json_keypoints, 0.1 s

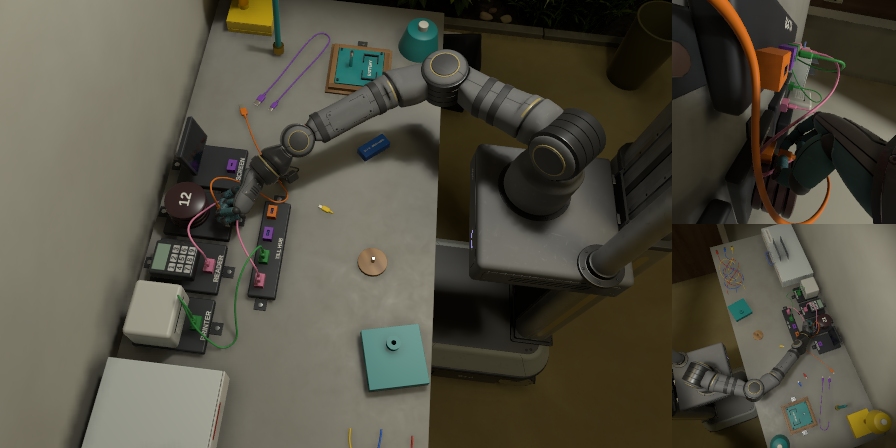R 696 124 38, 82 11 -56, -1 98 18, 0, tips 11 30 90, 15 48 93, 5 38 53. Base. Camera 437 622 1047, 2 -44 -90, -99 -12 4
{"arm": {"points": [597.0, 111.8, 104.6, 695.9, 114.5, 35.9, 695.8, 134.4, 39.5], "thumb": [11.3, 30.3, 89.8], "index": [15.3, 48.0, 92.8], "middle": [5.0, 38.2, 52.8]}, "base": [0.0, 0.0, 0.000]}

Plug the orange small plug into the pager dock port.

{"arm": {"points": [596.8, 111.4, 94.2, 695.3, 114.7, 25.0, 695.1, 134.4, 28.6], "thumb": [18.0, 52.6, 74.4], "index": [21.2, 25.8, 73.7], "middle": [5.0, 38.2, 52.1]}}
